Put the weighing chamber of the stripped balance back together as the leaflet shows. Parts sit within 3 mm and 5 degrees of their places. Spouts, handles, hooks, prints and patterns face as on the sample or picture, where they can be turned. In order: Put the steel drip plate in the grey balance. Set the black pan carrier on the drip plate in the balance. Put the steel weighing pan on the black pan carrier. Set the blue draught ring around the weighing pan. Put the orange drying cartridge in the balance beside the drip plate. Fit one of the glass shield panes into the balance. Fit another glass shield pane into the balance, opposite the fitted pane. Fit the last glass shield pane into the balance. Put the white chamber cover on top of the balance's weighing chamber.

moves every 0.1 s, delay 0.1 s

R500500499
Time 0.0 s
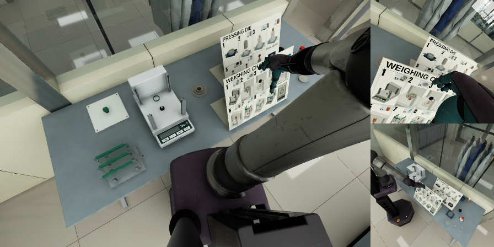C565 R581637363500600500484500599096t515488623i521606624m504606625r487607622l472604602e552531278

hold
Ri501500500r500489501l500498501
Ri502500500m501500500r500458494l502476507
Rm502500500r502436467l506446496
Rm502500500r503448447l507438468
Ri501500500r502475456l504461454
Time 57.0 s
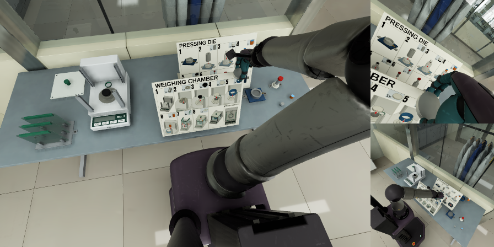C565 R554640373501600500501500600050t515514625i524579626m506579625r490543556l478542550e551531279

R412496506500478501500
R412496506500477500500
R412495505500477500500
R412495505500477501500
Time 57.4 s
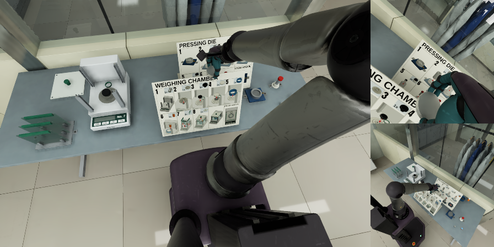C565 R526638375501600500476500597050t515514625i524579626m506579625r490543556l478542550e548530282

R413495504500478501500
R413496505500478501500
R413496505501478501500
R412496504500478500500
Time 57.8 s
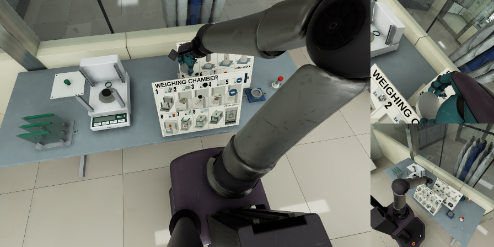C565 R498637377501600500453501588050t515514625i524579626m506579625r490543556l478542550e546532292

R412495504500479500500
R412495504500479500500
R413495504501480501500e477521548
R413495504501480501500
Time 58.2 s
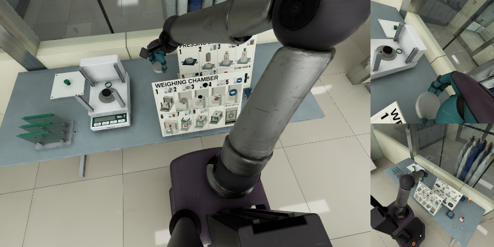C565 R470636379501600499433501575050t515514625i524579626m506579625r490543556l478542550e540536305

R413495504501481501500
R413496504500482501500
R413499504500483501500
R415505504500484501500
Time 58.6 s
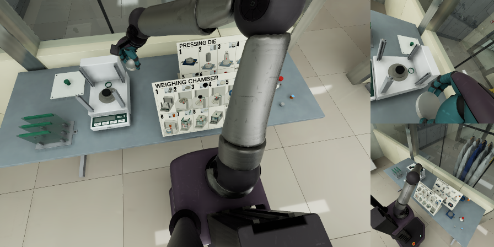C565 R442635381501600500419501558050t515514625i524579626m506579625r490543556l478542550e531544320

R417514504500484501500
R422527504501485501500
R428541504501487500500t500515498i500492499
R440556503501491500500
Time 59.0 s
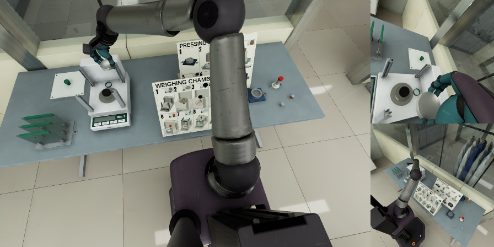C565 R415638382501600499410501543050t515514625i524579626m506579625r490543556l478542550e515558333

R453568502
R468576502
R480579501500499501500
R490572501e481548513
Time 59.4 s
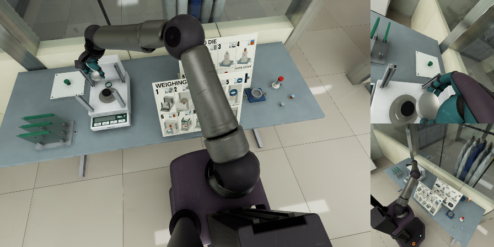C565 R398658383501600500407501536050t515514625i524579625m507579625r490543556l478542550e499576339

R497561500
R500545499501500501500
R501531499
R501518499
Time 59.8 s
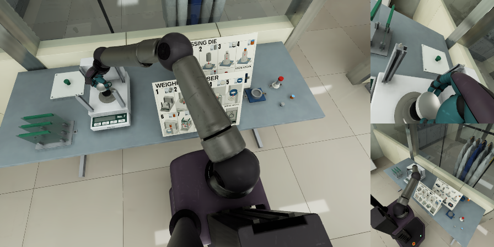C565 R395679384501600499406501535050t514514625i524579625m507579625r490543556l478542550e494588343

hold
hold
hold
hold
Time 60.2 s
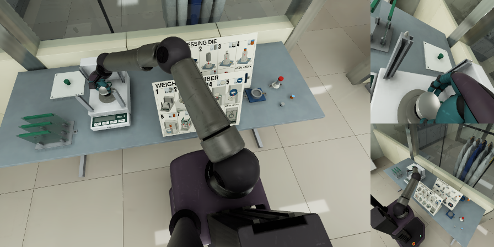C565 R395683384500600500406500535050t514514625i524579625m507579625r490543556l478542550e493591343

Rt502515498m499493499
R502498499
R503498499
hold
R503498499
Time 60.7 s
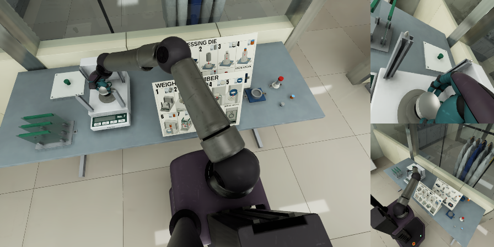C565 R395683384500600500406500535050t515514625i524579625m506579625r490543556l478542550e493591343

hold
hold
hold
R501500499
R501502499
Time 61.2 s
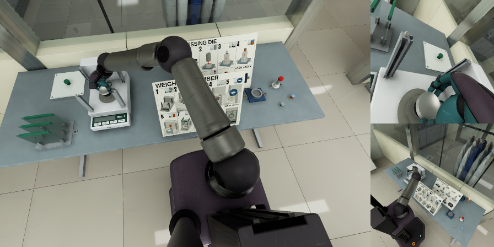C565 R395683384500600500406500535050t515514625i524579625m506579625r490543556l478542550e493591343

R501505499
R501506499
R501506500
R501506500
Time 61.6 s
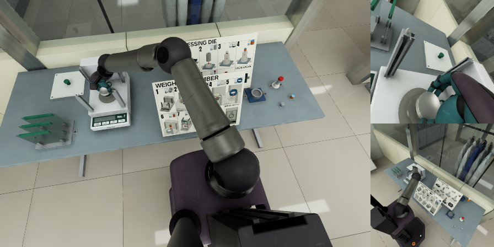C565 R395685384500600500406500535050t515514625i524579625m506579625r490543556l478542550e493592344

R501506500
R501506499
R501505499
hold
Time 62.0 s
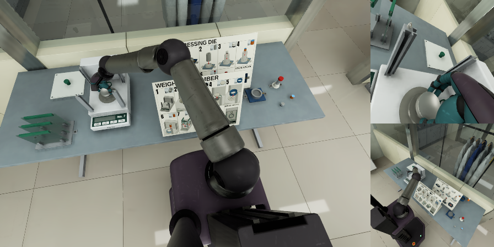C565 R395687384500600500406500535050t515514625i524579625m506579625r490543556l478542550e493593344

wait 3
Rt501512498i499494499m500495499
Rt500504500i500498500m500498500
Rt500499500i500501500m500501500
Rt500497500i500503500m500503500
Rt500495500i500505500m500505500
Rt500494500i500507500m500507500r500498504l500499503
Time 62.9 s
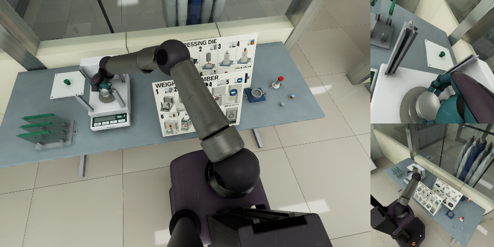C565 R395688384500600500406500535054t515512625i524581625m506582625r490543556l478542550e492594344

Rt500496500i500504500m500504500r500499504
Rr500498507l501498506
Ri499500500l500499503
Rr500500504
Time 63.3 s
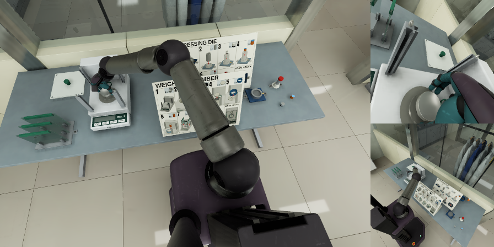C565 R395688384500600500406500535064t515507625i524586625m506587625r490541562l478540555e492594344

Rr500500502l500500502
Rr500500502
hold
Rr500500502l500500502
hold
R501498499t500494500i500506500m500506500
R501490499t500488500i500513500m500512500l501500501
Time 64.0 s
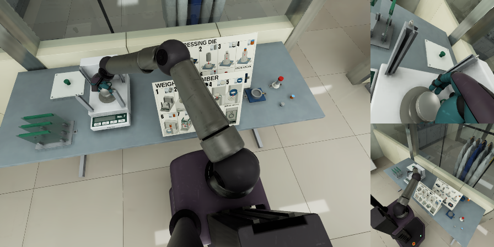C565 R395688384500600500406500535064t515507625i524586625m506587625r490541566l478540559e492594344

R502480499
R504464500
R508451501
R516442504t500499500
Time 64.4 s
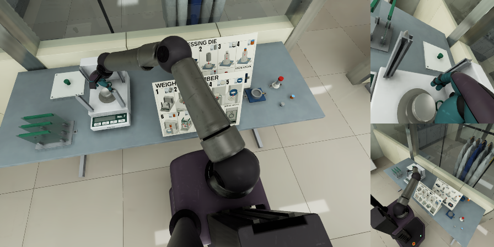C565 R395681384500600500406500535088t515495625i524599626m506598625r490541567l479540560e494590343

R527439507
R541445512
R552454515
R561465518e554475505
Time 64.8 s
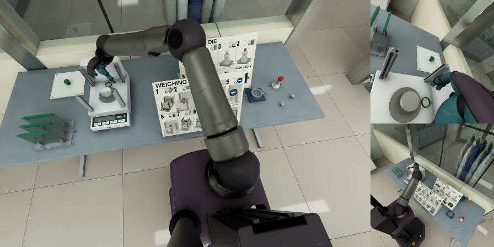C565 R404663387500600501406500535089t515495625i524599626m506598625r490541567l479540560e502578343

R566474519e557481506
R569479520e558486505
R570482521
R570482521
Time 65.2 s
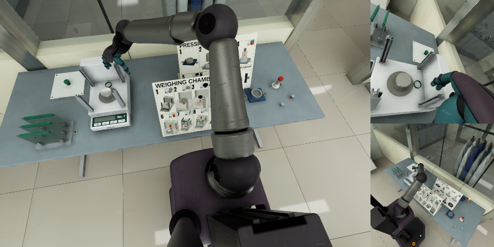C565 R424655393500600500406500535089t515495625i524599626m506598625r490541567l479540560e519571344

R570483521
R570483521
R570483521
R570483521
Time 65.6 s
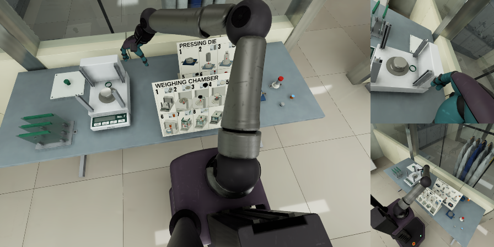C565 R446650401500600500406500535089t515495625i524599626m506598625r490541567l479540560e537568343

R571483521
R571483521
R570483522e544506491
R570483521e542508491
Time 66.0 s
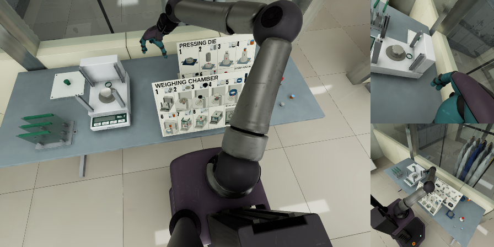C565 R468645408500600500406500535089t515495625i524599626m506598625r490541567l479540560e552567340

R570484521
R570484521
R569483521
R567484520500501500500
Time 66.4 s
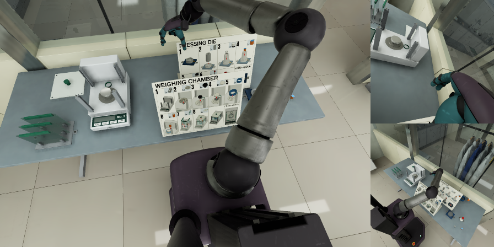C565 R490640415500600500406500535089t515495625i524599626m506598625r490541567l479540560e565570337

R561485518
R550488515
R537491511
R522494506
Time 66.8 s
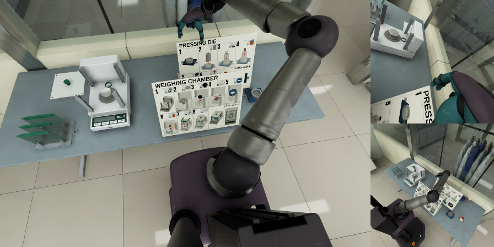C565 R508635421500600500407500536089t515495625i524599626m506598625r490541567l479540560e572572335

hold
hold
hold
hold
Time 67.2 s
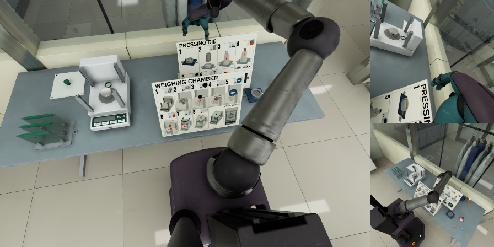C565 R512634422500600500407500536089t515495625i524599626m506598625r490541567l479540560e574572334

hold
hold
hold
R499500498
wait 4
B502495500
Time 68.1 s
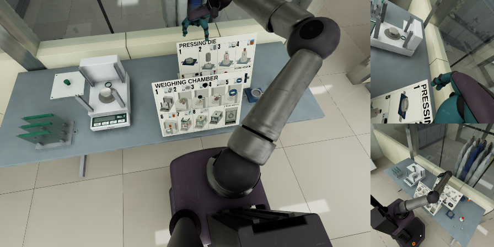C565 R512634422500600500407500536089t515495625i524599626m506598625r490541567l479540560e574572334

B506487500
B512478500
B516469500
B520461501
